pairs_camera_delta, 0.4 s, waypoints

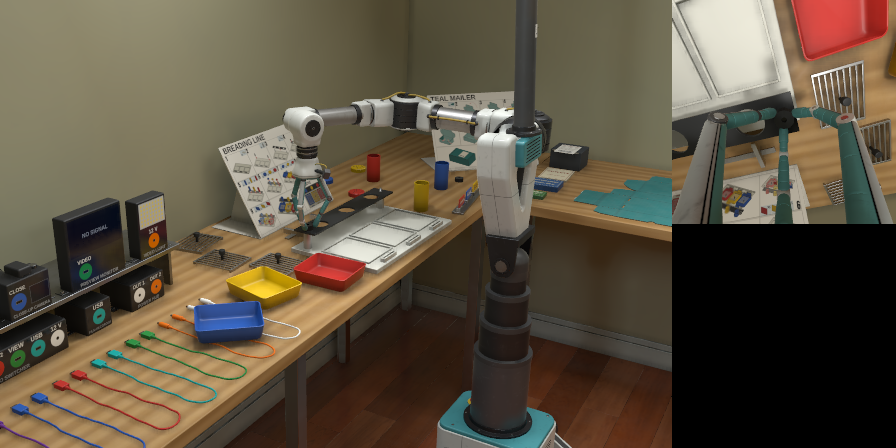R -81 1 2402, 0 94 35, -98 8 -21, 27, tips 0 -20 199, 17 10 199, -17 9 199. Base. Camera 1794, 0 -93 -35

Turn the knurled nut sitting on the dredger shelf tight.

position x=+1 y=+0 z=-1 rotation rx=-0.1 ry=+28.1 rz=+10.6 grip=-15 thumb thumb_x=+0 thumb_y=+10 thumb_z=-3 index index_x=-14 index_y=-9 index_z=-5 middle middle_x=+15 middle_y=-8 middle_z=-5 | base forward=+0 left=+0 turn_left=+0.0
